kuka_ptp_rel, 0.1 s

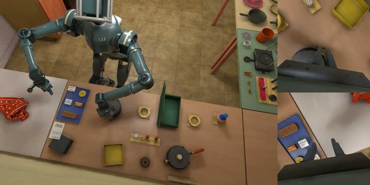R joints 93 43 -98 92 -93 79 -131, 532 -210 123, 14 1 -99, 0 -100 -1, 50. L joints 102 46 -113 101 -104 81 -68, 512 283 112, 21 28 -94, 83 -56 1, 16. Torso joints 369. Base. Camera 731 570 1335, -36 -13 -92, -41 91 3

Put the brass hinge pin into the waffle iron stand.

L: PTP_REL {A1 -0.78, A2 -0.25, A3 -0.23, A4 -0.28, A5 -0.59, A6 -0.63, A7 0.34}
L: GRIP(0.0)
